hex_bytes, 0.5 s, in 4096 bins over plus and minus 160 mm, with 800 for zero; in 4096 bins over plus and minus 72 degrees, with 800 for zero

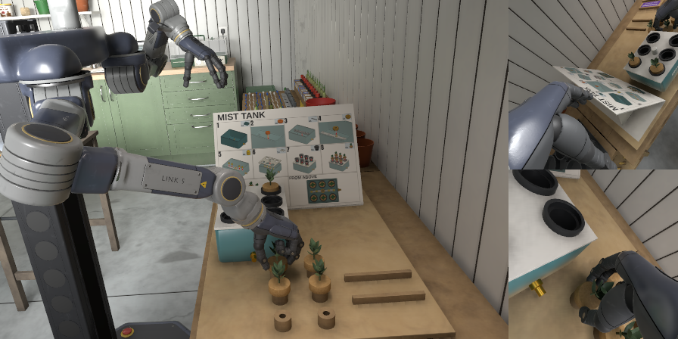R 16 502 738, -1 100 0, 90 1 43, 37, tips 15 21 124, 23 72 125, 6 72 125, -10 40 60, -21 40 55. L -167 199 1229, 0 100 0, -92 0 40, 96, tips 15 12 123, 21 -106 124, 4 -106 125, -13 -107 122, -28 -104 102. Base. Camera 560, -2 37 93, 100 6 0

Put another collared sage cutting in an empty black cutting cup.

9A08AC39F7FE7FE7D6C5C7FD80E7F68008008008008008007FB8107E27FC8107E28047FE7FF800800800000800800800800800800800800800800800800800800800800800800
